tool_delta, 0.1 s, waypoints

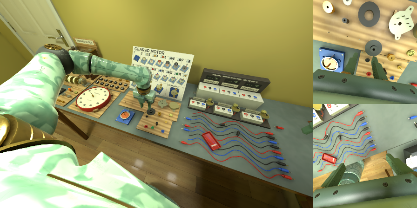R 526 297 127, 0 100 0, 87 0 -49, 110. L -63 469 401, -1 100 0, 94 1 -33, 37. Base. Camera 529, 0 74 67, 100 0 0

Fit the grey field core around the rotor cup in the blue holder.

R500500500500500500500 L515524518499500499500 B501500500
